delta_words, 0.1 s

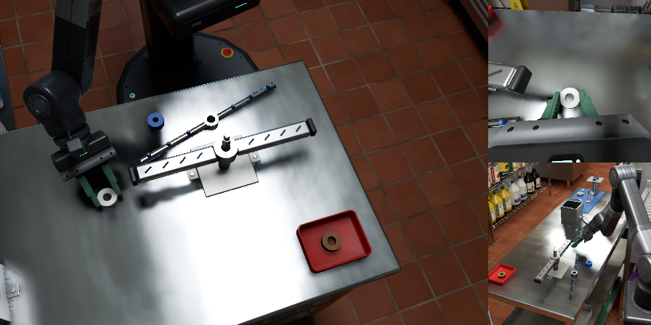R -208 963 364, 38 73 -56, -83 0 -56, 36. Camera 985, 7 90 42, 100 -8 0

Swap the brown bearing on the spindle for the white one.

R left 1 up 24 near 1 cw 2 tipleft 1 close 10
